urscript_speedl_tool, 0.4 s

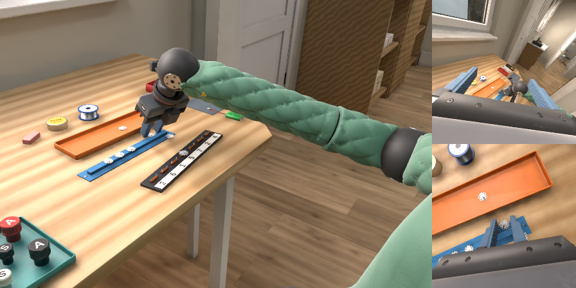R -134 463 912, -34 87 37, 73 0 68, 27. L -248 78 641, 6 22 97, 99 -13 -4, 110. Camera 481, 2 48 88, 100 -5 0

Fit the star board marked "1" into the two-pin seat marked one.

speedl(in_tool([0.000, -0.001, -0.001, 0.00, 0.00, 0.00]), a=5) # right
rq_move(217) # right
speedl(in_tool([0.000, 0.000, 0.000, 0.00, 0.00, 0.00]), a=5) # left
rq_move(0) # left
